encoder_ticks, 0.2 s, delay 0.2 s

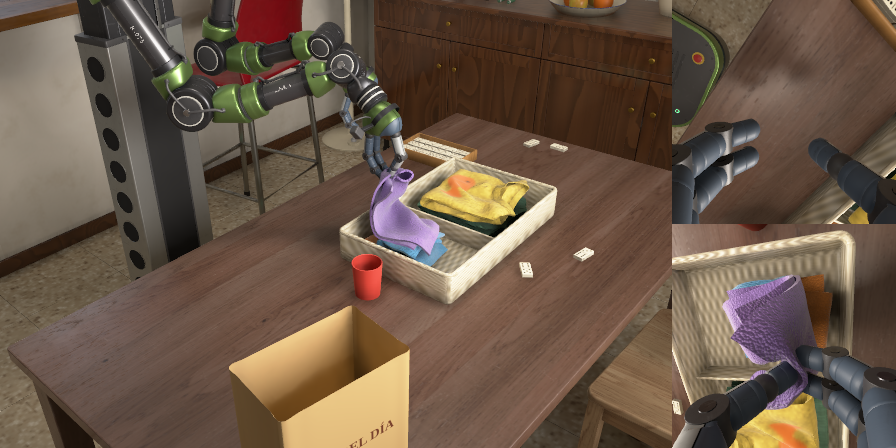R joints -29 20 88 -30 -66 -142, 635 14 188, 21 -2 -98, -97 11 -21, 0, tips 0 2 142, 12 16 145, -12 16 146. L joints 7 -23 131 -11 -62 -159, 399 276 152, 14 -2 -99, 90 43 12, 36, tips 0 27 145, 12 -26 146, -12 -26 147. Torso joints 665. Base. Camera 1334 -1145 864, -51 69 -51, 82 57 -4
1714,2280,3052,1702,1299,428,0,0,2,142,12,16,145,-12,16,146,2131,1785,3537,1921,1342,237,36,0,27,145,12,-26,146,-12,-26,147,665,0,0,2048

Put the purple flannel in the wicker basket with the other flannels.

1709,2266,3047,1684,1333,446,0,0,23,126,12,-2,137,-12,-7,135,2131,1785,3537,1920,1342,237,36,0,27,146,12,-27,146,-12,-26,147,665,0,0,2048
